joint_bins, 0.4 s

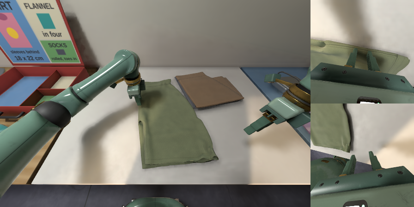R joints 61 81 -36 131 -113 117 -10, 370 -312 131, -9 24 -97, 33 -91 -26, 40. L joints 78 17 -59 83 110 -129 14, 577 81 33, 0 -9 -100, 100 6 -1, 29. Torso joints 200. Base. Head 0 50. Camera 207 0 448, 64 0 -76, 0 -100 0

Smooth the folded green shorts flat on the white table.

128 128 128 128 128 128 128 92 125 129 128 130 125 130 127 68 128 128 128 128 128 128
